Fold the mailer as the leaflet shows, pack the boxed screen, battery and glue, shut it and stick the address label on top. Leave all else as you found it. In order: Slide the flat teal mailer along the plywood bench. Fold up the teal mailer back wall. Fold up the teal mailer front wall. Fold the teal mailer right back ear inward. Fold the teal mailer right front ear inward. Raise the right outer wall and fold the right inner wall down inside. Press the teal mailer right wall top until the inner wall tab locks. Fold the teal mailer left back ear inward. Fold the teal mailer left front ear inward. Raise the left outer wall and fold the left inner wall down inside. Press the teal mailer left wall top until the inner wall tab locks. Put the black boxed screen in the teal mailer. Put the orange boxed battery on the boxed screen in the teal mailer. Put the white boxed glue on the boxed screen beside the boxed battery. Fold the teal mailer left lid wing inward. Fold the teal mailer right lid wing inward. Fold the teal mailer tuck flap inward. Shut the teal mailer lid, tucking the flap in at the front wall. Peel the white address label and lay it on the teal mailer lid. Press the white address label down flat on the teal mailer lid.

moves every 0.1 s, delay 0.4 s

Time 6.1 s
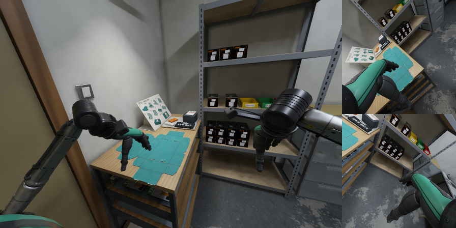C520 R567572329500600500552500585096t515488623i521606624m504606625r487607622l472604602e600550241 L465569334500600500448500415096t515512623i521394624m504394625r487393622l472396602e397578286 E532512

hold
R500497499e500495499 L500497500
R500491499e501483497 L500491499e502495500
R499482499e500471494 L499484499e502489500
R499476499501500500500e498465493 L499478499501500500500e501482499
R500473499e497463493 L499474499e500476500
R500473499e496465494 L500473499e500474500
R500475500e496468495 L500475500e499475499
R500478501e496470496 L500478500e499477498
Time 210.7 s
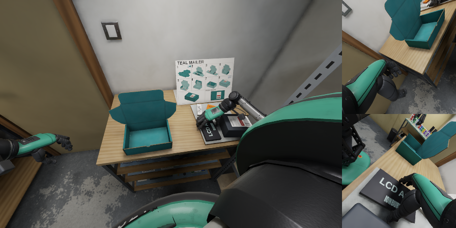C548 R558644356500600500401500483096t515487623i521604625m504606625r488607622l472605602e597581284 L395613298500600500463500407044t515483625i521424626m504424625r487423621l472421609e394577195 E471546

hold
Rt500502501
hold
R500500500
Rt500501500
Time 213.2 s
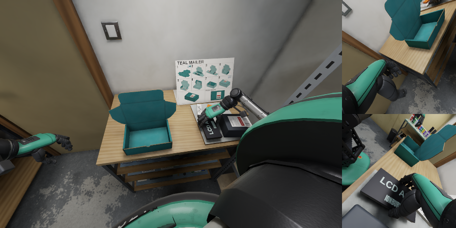C548 R558638356500600500401500483083t515499625i521597626m504597625r487597621l472594607e598580284 L395612298500600500463500407044t515483625i521424626m504424625r487423621l472421609e394577195 E471546

hold
R498492499500501500500
R493472497500504500500
R487463494500508500500
R479475489500514500500
R474492486499518501500
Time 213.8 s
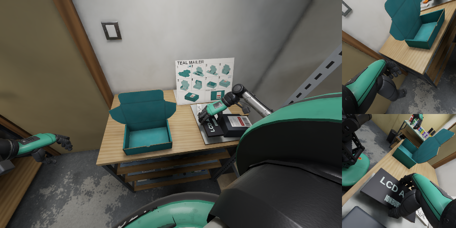C548 R558633356500600500401500483083t515499625i521597626m504597625r487597622l472594607e600578283 L395612298500600500463500407044t515483625i521424626m504424625r487423621l472421609e394577195 E471546

R472498486499519501500
R472499487500519500500
R472499487500519500500t498513501m501494500r501497500
R470499487500519500500
R467499488500519500500
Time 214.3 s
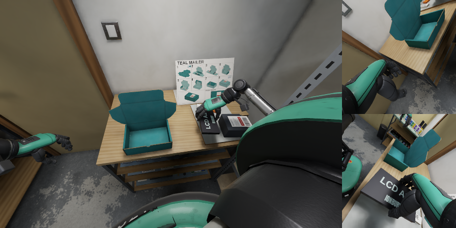C548 R550622352500600500400500502083t515499625i521597626m504597625r487597622l472594607e603578277 L395613298500600500463500407044t515483625i521424626m504424625r487423621l472421609e394577195 E471546

R465500490500519501500
R463501491500519501500
R462501492499519500500
R461500492499519500500t500514501r500496501
R461500492500519501500e473521500
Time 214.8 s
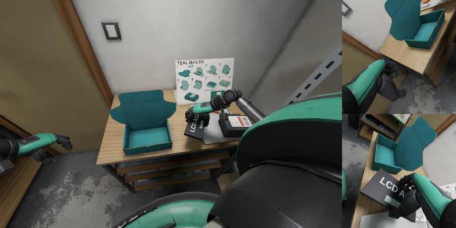C548 R534622345501600500407501537083t514499625i521597626m504597625r488597621l472594607e601583269 L395612298500600500463500407044t515483625i521424626m504424625r487423621l472421609e394577195 E471546

R461501492500519501500e468523499
R461501492500519500500e464522500
R461500493500519500500e461521501
R462500493500519500500
R462501493500519500500
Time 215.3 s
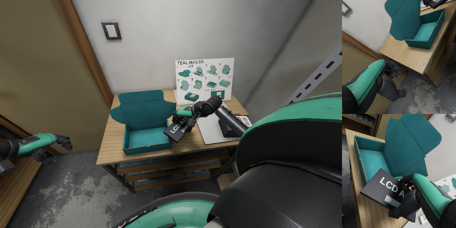C548 R514622340500600499425501567083t514499625i521597626m504597625r488597622l472594607e591592268 L395612298500600499463500407044t515483625i522424626m504424625r487423621l472421609e394577195 E471546

R460502493500519500500
R457505494500519500500
R457510495501517499500t501514501r500497500e460505509
R462517497501514499500e474499518
R473524499500510500500e487497516
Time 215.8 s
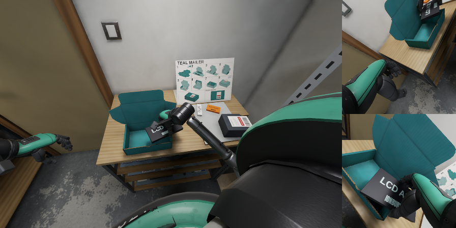C548 R495623337500600499450501587083t514499625i521597626m504597625r488596622l472594607e570603268 L395613298500600499463500407044t515483625i521424626m504424625r487423621l472421609e394577195 E471546

R487532501500506501500e497499505
R497535501e504501497
R501533500
R502525500
R501517500
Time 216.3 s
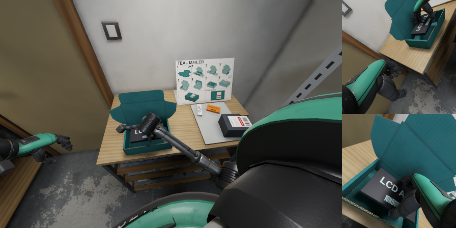C548 R473630334501600500480500598083t516499625i521597626m504596625r488596622l472594607e552605274 L395613298500600500463500407044t515483625i521424626m504424625r487423621l472421609e394577195 E471546

R500510500t499508500i500498500m500497500r500498500
Rt500501500i500499500m500499500r500499500
Rt500499500i500501500m500501500r500501500l500501500
Rt500499500i500502500m500502500r500502500l500502499
Rt500499500i500503500m500503500r500503500l500502499
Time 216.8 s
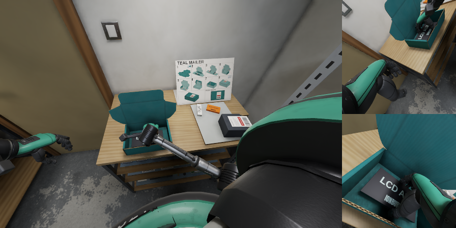C548 R472645334500600500482500598083t516499625i521597626m504596625r488596622l472594607e553605272 L395612298500600500463500407044t515483625i521424626m504424625r487423621l472421609e394577195 E471546

Rt500498501i500503500m500503501r500503500l500503499
Rt500495500i500504500m500506501r500505500l499507497
Ri500502500m500506501l499509496
Rm500506500
Rm500505500
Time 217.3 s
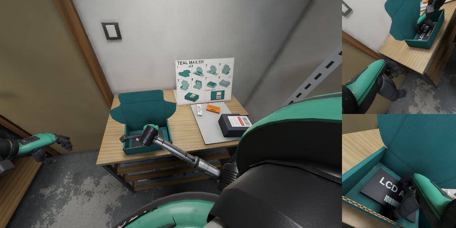C548 R472646334500600501482499598087t516496624i521600626m504598625r488598622l473594608e553605272 L395612298500600500463500407044t515483625i521424626m504424625r487423621l472421609e394577195 E471546

Rt499498500
hold
hold
Rt500497499
hold
